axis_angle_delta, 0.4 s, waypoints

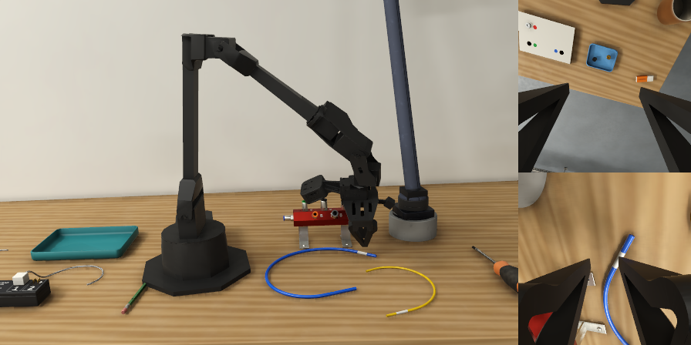R 72 -136 34, -27 11 -96, 91 -28 -29, 26. L 300 467 321, 2 -5 -100, -2 100 -5, 66. Camera 981 -438 437, -96 11 -26, 13 99 -6

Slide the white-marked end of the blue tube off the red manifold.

right position: 0.1 0.3 -0.1; rotation: 0.83 -0.32 -0.46 0.7; gripper: 2.0
left rotation: -0.95 -0.04 -0.30 0.1
